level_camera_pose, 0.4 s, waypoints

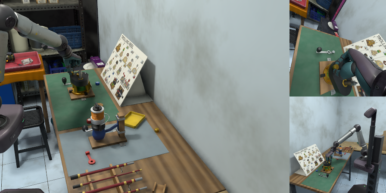R -387 665 1475, 1 100 1, 23 -1 97, 6, tips 14 32 125, 16 62 126, 6 44 69, -10 41 62, -21 41 56. Base. Camera 794, 1 48 88, 100 -3 0
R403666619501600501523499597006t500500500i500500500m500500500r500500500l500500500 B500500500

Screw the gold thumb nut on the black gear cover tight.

R403666619501600501523499597013t502495500i499505500m500500499
